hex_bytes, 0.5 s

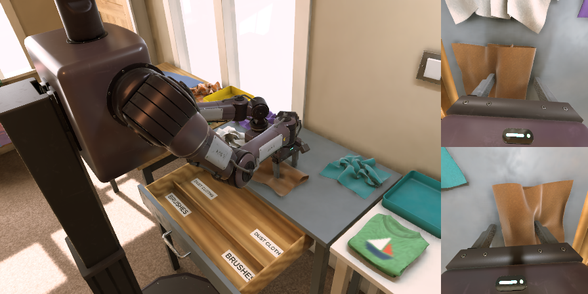R 165 793 908, 0 100 0, -79 0 -61, 85. L 79 793 1012, 0 100 0, 79 0 61, 85. Base. Camera 1613, -6 59 80, 100 10 0

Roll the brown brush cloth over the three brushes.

80B80C80A8008008003AB7FE7F580D8008008003A5800800800
